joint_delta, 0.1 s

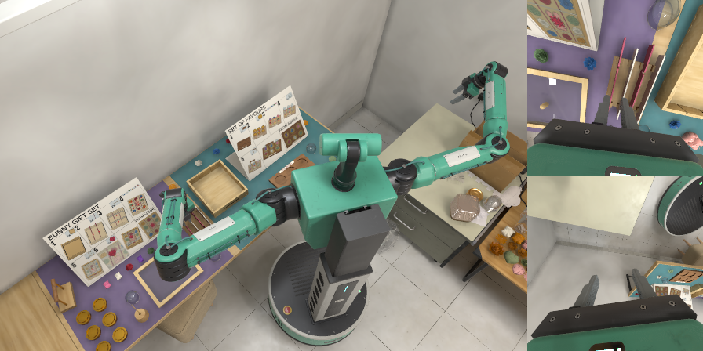R joints 87 89 -74 64 -69 95 106, 476 -750 281, 28 36 -89, -79 61 0, 62. L joints 61 118 -87 124 90 -64 35, 249 596 102, -2 -1 -100, 49 -87 0, 20. Torso joints 651. Base. Camera -562 411 1630, 53 -11 -84, -25 -97 -2

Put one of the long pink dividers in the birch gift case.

L502495467497476531491500 B500500500
